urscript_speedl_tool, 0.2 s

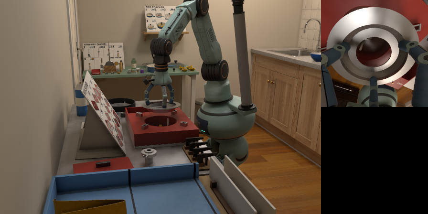R 4 393 1358, 0 100 1, -23 -1 97, 103, tips 0 -59 146, 53 28 147, -53 28 148. Base. Camera 535, 0 29 96, 100 0 0

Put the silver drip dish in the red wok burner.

speedl(in_tool([0.020, -0.122, 0.039, 0.02, -0.01, -0.37]), a=5)
rq_move(20)
set_thumb([0.000, 0.000, 0.000])
set_index([0.000, 0.000, 0.000])
set_middle([0.000, 0.000, 0.000])
set_base([0.000, 0.000, 0.00])
